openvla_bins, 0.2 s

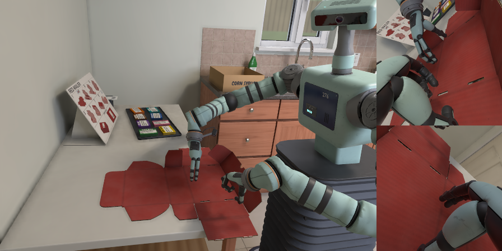R 27 173 1008, -4 93 36, -9 36 -93, 81, tips 13 -11 103, 18 89 104, 3 89 106. L 132 220 842, -20 84 50, 60 51 -62, 20, tips 13 -16 91, 14 -61 90, 5 -37 61. Base. Camera 1359, 5 -93 -36

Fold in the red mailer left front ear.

128 147 136 129 128 128 255 128 128 128 128 128 128 128 128 128 153 136 113 141 104 130 90 128 133 127 127 122 130 128 128 129 128 128 128
